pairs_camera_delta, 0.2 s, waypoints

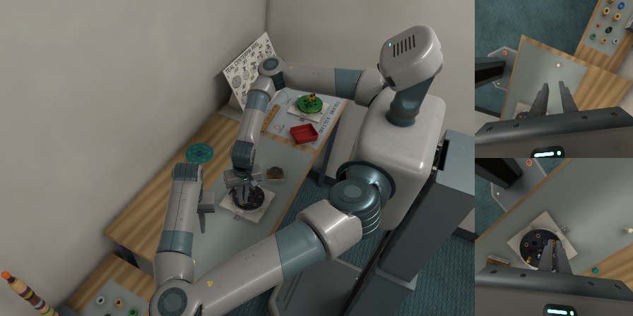R 20 160 1317, 1 68 73, -96 20 -17, 7. L -128 223 1100, 1 68 73, -100 2 -1, 27. Base. Camera 1139, -1 -68 -73

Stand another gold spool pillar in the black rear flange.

R: position x=+0 y=+2 z=+1 rotation rx=+0.0 ry=-0.1 rz=+0.0 grip=-7 | L: position x=+0 y=+0 z=+0 rotation rx=+0.1 ry=+0.0 rz=+0.0 | base forward=+0 left=+0 turn_left=+0.0
